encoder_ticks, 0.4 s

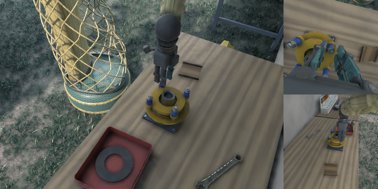R joints 98 -5 -65 102 -93 65 112, 594 -639 147, 0 1 -100, 45 89 1, 32. Torso joints 763. Camera 627 -1288 815, -12 63 -77, 98 18 0
3158,1986,1312,3207,993,2787,3328,32,763

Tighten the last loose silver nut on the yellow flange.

3188,1978,1290,3228,966,2805,3325,58,763
